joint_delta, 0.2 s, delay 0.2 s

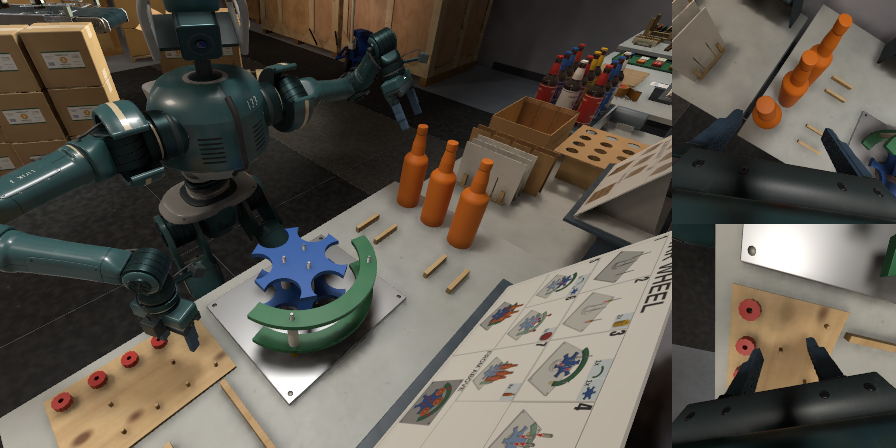R joints 97 74 -111 122 -96 77 -70, 364 -317 62, 0 0 -100, 89 47 0, 60. L joints 140 105 -97 132 -95 108 43, 313 452 303, 50 18 -85, 35 -94 0, 110. Torso joints 368. Base. Camera 855 -370 724, -54 54 -65, 68 73 3

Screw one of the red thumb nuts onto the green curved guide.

R500500500499500500499500 L500500500500500499500500 B472549465
